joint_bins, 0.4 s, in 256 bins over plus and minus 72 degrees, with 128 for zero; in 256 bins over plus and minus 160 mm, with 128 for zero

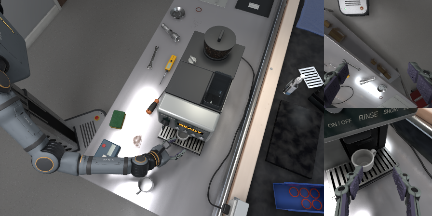R joints 9 47 62 -85 40 -63, 599 -520 143, 80 20 -57, 26 -97 2, 58. L joints 3 143 113 142 -75 14, 401 336 499, 0 0 -100, 0 100 0, 106. Torso joints 887. Camera 469 -721 1113, 12 38 -92, 93 -36 -2

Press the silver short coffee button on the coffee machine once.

133 134 134 126 124 144 1 128 128 128 128 128 128 255 128
